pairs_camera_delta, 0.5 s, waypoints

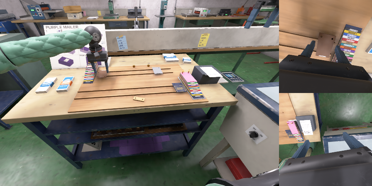R 566 -325 523, 0 76 65, 97 -15 18, 110. L -247 -143 710, 0 76 65, -100 6 -8, 66. Camera 403, 0 -76 -65

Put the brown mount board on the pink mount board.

R: position x=+0 y=+0 z=-1 | L: position x=+0 y=+17 z=+13 rotation rx=+0.3 ry=+0.1 rz=-0.3
